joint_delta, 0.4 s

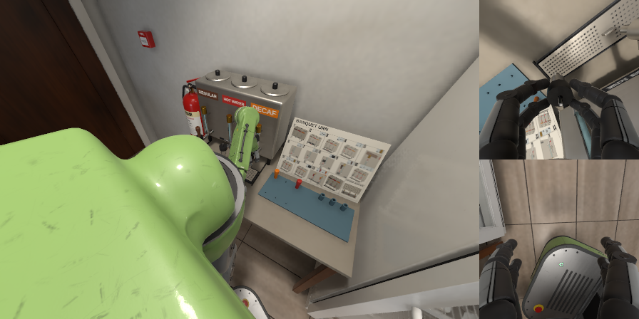R joints 0 -33 46 29 154 50 -31, 224 -234 436, -3 -15 -99, -89 -45 9, 126, tips 18 -74 147, 18 74 147, -18 74 147, -18 -74 147. L joints 47 -5 79 41 54 -134 -96, 427 545 906, 16 7 -98, 16 98 10, 29, tips 19 23 146, 18 -22 144, -18 -22 145, -18 25 147. Torso joints 649. Base. Head 58 46. Camera 74 70 1498, 37 59 -72, 85 -53 0

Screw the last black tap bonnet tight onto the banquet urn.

Rt500500500i500500500m500500500r500500500 L499480585397452567992505t500502501i500497502m500497501r500502500 B500500500
